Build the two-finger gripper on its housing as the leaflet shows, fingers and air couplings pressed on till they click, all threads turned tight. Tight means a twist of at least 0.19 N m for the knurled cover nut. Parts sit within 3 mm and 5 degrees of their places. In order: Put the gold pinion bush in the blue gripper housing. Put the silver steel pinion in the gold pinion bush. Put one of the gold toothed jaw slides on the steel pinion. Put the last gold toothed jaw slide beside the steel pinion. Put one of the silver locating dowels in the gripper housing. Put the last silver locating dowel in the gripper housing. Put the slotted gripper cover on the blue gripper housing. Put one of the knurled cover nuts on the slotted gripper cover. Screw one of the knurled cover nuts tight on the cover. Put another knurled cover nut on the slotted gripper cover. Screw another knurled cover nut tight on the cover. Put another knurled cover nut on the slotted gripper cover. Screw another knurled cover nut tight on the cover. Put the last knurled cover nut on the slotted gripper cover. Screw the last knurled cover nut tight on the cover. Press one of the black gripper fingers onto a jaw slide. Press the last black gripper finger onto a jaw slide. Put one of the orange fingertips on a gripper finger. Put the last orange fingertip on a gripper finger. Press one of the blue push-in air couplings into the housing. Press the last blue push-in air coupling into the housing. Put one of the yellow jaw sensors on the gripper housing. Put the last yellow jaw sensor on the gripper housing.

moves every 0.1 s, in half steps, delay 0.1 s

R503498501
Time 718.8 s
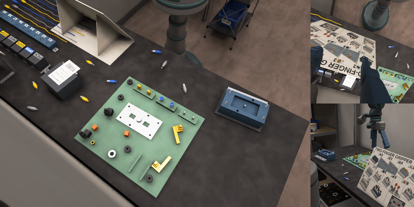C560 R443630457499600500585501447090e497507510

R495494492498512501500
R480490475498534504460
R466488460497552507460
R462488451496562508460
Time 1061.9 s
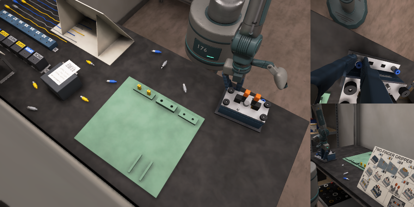C560 R582694377515598491588483456016e576544422

hold
hold
R501504502
R501500502
R501498502
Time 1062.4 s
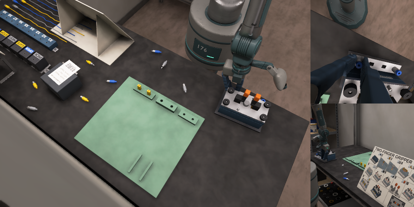C560 R582695377514599491588483456016e576545421

R501496502
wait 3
R501500502500500500510
R501500502500500500505
hold
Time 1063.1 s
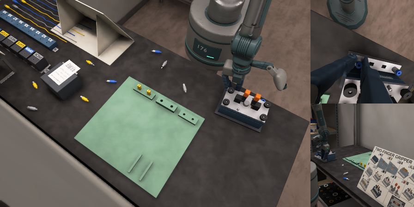C560 R582695377514599491588483456016e576545421

hold
hold
hold
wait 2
R501492502
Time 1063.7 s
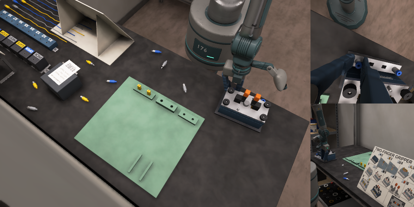C560 R583695377515599491588483456021e576545421

R501474502
R501450502
R498422504
R488408503500502500506
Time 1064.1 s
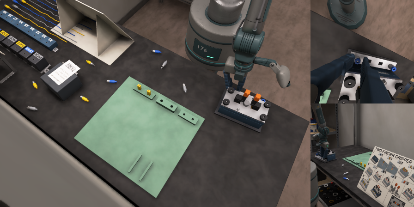C560 R583689377514599491588483456021e577542425

R449422500501502502500
R405450501505504504500
R376480500506504506500
R369496500504506507500
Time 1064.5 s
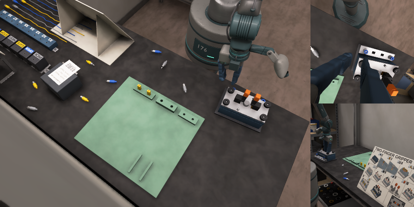C560 R570675377513599492587485454027e574536438

R367506501504504507500
R367508502504504507500
R367508503504504507500
R366508501504506510500
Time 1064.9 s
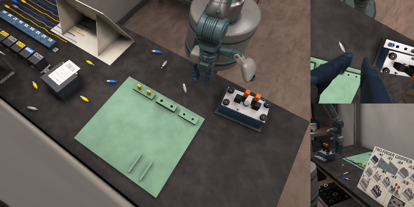C560 R544676377509599495586489451027e564538436

R366508502504506510500
R368510501504504510500
R367510500504504509500
R371514500504504509500
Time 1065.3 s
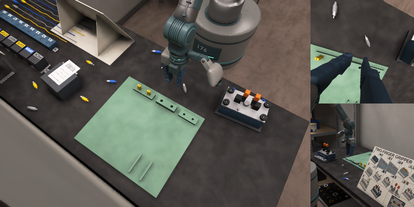C560 R517678377504600497585495448027e552543432

R383522500503504508500
R403534501502504506500
R436542501502504506500
R471544503
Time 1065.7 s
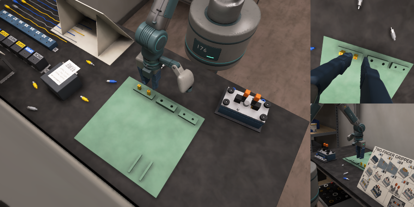C560 R494683377501600499584499445027e540550428

R494530502
hold
hold
hold
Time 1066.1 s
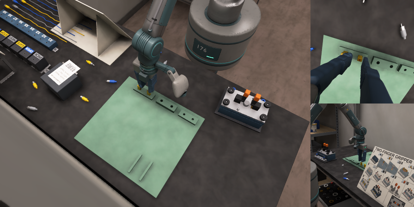C560 R492688377499600499583500445027e536554425

R503506501501498502493
R506512501
R506518501
R503518501
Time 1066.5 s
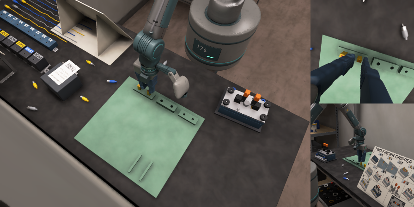C560 R493690377499600500584501445020e536554425

R501520502
R501520502
R499516503
R497508502
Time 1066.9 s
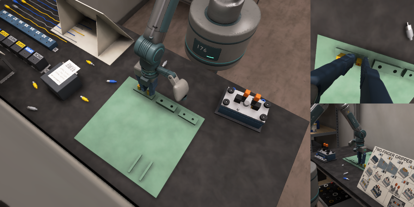C560 R493695377499600500584501445020e534557423

R499502503
hold
hold
R501498502500500500487
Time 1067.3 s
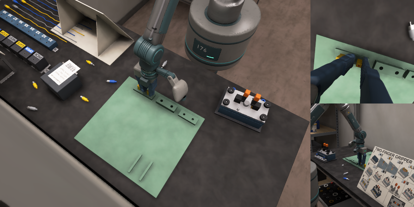C560 R492696377499600500584501445020e534557422

hold
hold
hold
hold
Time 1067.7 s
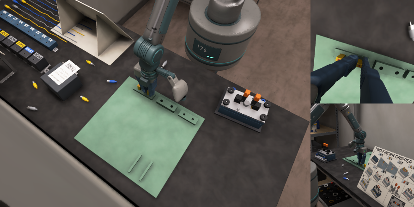C560 R492696377499600500584501445012e534557422

hold
R501480502
R503460501
R516438502
R534428504500498500500
R568432508
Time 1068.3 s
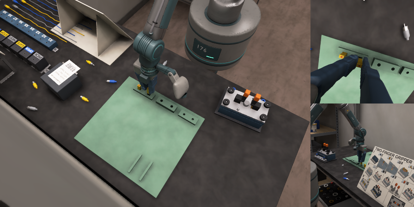C560 R493689377499600500584501445012e537554425

R600446511499496498500
R620462513
R626468515501496497500
R625472516
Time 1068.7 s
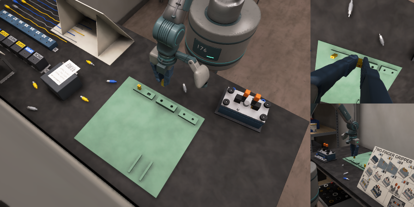C560 R511678379498600499585501447012e550544432

R625474517500496496500
R626476515
R627476512500496496500
R628478507
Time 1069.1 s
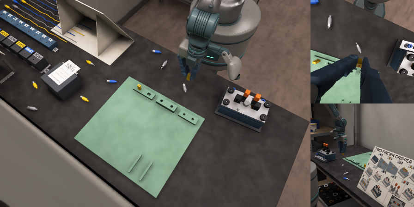C560 R536673382499600499586500449012e564537439

R629484503500496496500
R628492497
R628498491500496496500
R624508480
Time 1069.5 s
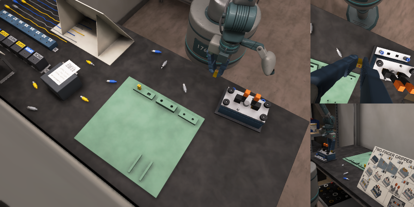C560 R562670382500600499587500451012e574534444

R620520469500496496500
R613536456
R605548450498498496500
R586558453498498496500
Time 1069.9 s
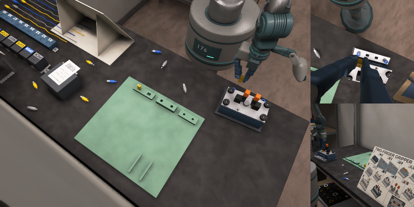C560 R586674376501600499588499453012e583536437

R567562464498496496500
R539560479
R516550492
R502528499
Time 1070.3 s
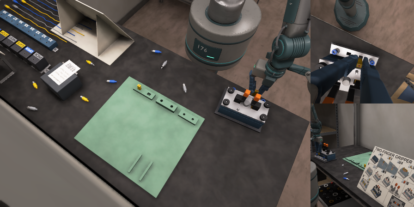C560 R600686368501600499589498455012e590544423

R499510503
R499500503
hold
hold
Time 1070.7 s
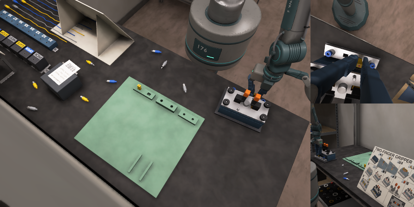C560 R600690368502600498589497455012e590546420

hold
hold
R497496504
hold
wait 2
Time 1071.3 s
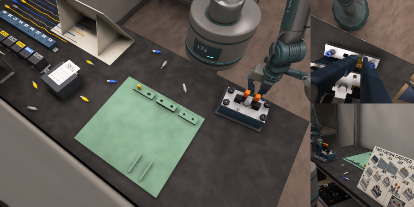C560 R600690368502600498589497455012e590546420

hold
R500500500497500499500
R500502500
R500504500
R499506503
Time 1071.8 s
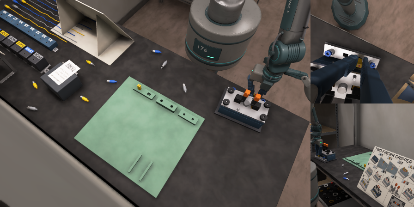C560 R600691367503600497589496455012e590546420

R499506503
R499506503
R499508503
R499508503
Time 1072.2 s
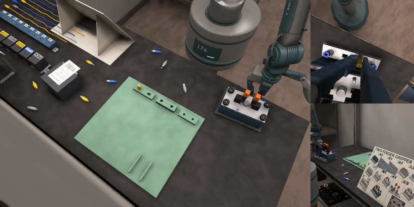C560 R600693367503600497589496455012e591547419

R499508503
R501508502
R501508502
R498506501
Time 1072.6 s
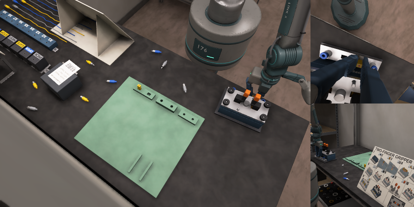C560 R600695367503600497589497455012e591548417

hold
hold
R499498503
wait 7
R499498503500500500510
R499498503500500500505
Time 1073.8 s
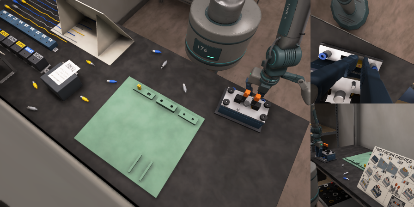C560 R600695367503600497589496455012e591548416

hold
hold
hold
R501498502
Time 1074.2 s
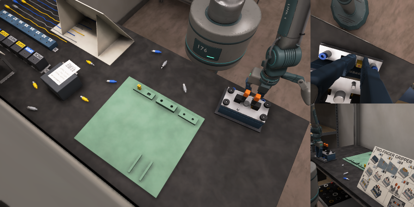C560 R600695367503600497589496455018e591549416

R503492501
R503472501
R498444501
R496416505
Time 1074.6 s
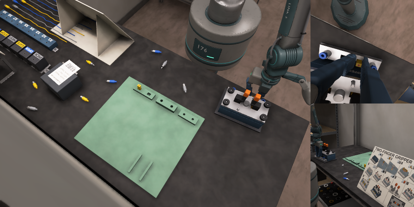C560 R601694367503600497589496455018e591548418

R483404511500502500509
R447422533
R409454554501502502500
R385482565501504502500
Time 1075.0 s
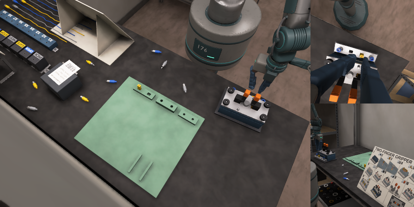C560 R596677370502600497589496454020e587539432

R379496562
R373504552502504503500
R369506540502504503500
R365506526502504503500
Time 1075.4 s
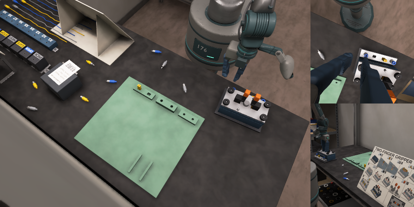C560 R572675381502600497588496452027e577535440

R363506519502504503500
R363508511
R364508506502504503500
R364506502
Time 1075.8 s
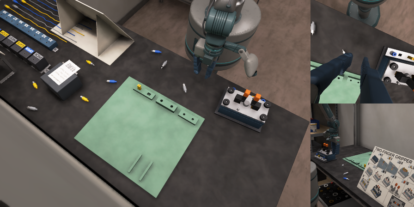C560 R545676385502600498587497450027e566536440

R362506500500504504500
R362506498500504504500
R363506496502504503500
R363508497502504503500
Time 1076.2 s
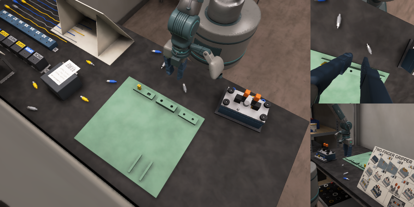C560 R518678385501600498585498448027e553541436

R366512495
R378522496500502504500
R398532497501502504500
R437544498501502504500
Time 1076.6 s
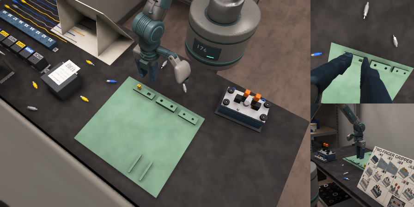C560 R491680384501600499584499446027e538548432

R471544500
R493530500
hold
hold
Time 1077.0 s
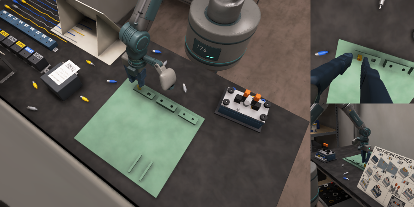C560 R482688384499600499584500445027e531555429

hold
R503498501
hold
R504498499
R506498498
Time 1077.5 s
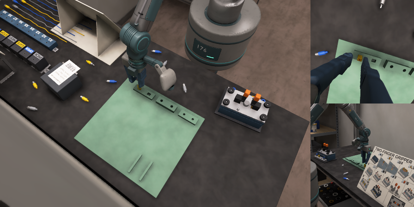C560 R482688384499600499584501445027e531555429

hold
hold
hold
R501502504500502500494
R502508506500504500500
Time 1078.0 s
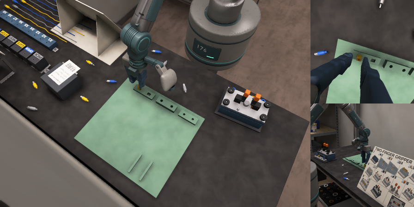C560 R482689384499600499584501445027e531555429

R502514506
R502518503
R503520501
R503520501
